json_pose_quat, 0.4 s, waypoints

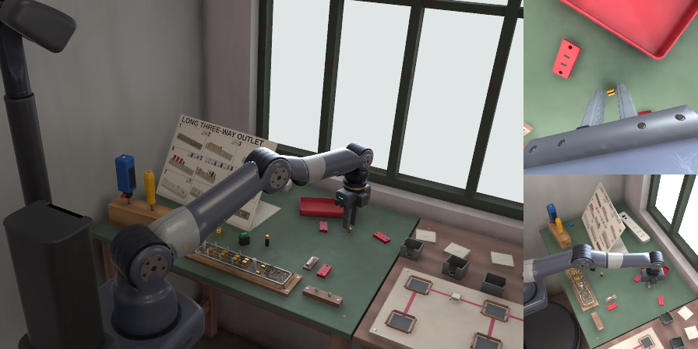R 685 -272 30, 0 1 -100, 94 -33 0, 21. Base. Camera -666 -685 882, 79 42 -45, 48 -87 3
{"arm": {"position": [0.685, -0.272, 0.030], "rotation": [0.003, -0.816, -0.578, 0.000], "gripper": 0.021}, "base": [0.000, 0.000, 0.000]}

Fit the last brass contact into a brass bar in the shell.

{"arm": {"position": [0.685, -0.271, 0.021], "rotation": [0.003, -0.822, -0.570, 0.000]}}
